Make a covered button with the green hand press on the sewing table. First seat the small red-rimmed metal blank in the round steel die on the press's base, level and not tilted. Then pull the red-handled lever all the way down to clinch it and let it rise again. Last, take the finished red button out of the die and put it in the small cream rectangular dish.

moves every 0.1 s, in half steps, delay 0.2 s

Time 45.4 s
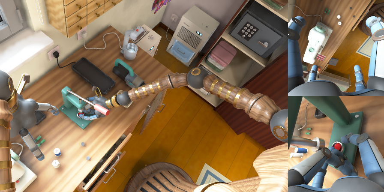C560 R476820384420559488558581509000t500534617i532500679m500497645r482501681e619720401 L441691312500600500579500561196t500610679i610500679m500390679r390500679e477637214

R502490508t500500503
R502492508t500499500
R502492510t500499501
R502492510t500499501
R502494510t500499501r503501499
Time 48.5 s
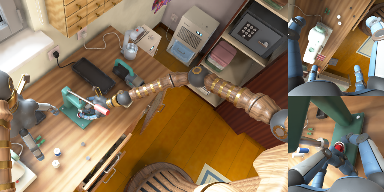C560 R476818383420559488558581509000t500535618i532500679m500498646r485500679e620719402 L441691311500600500579500561196t500610679i610500679m500390679r390500679e477637214

R504498499
Rr492500500
Rr492500500
Rr492500500
Rr492500500
Rr494500499
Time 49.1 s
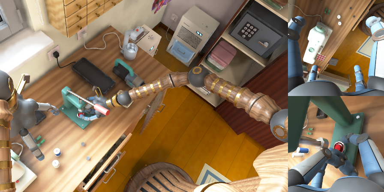C560 R476818383420559488558581509000t500535618i532500679m500498645r476500680e620719402 L441691312500600500579500561196t500610679i610500679m500390679r390500679e477637214

hold
hold
R502508502t500499501
R501516504
R501514504t500499501
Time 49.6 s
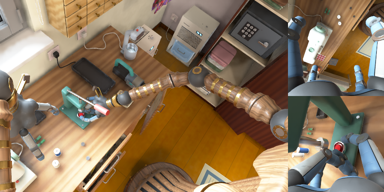C560 R476818383420559488558581509000t500535618i532500679m500498646r468500679e620719402 L441691312500600500579500561196t500610679i610500679m500390679r390500679e477637214

R500506508t500499501
R501500506t500500502
R501496506
R502496508t500500503
R501496506
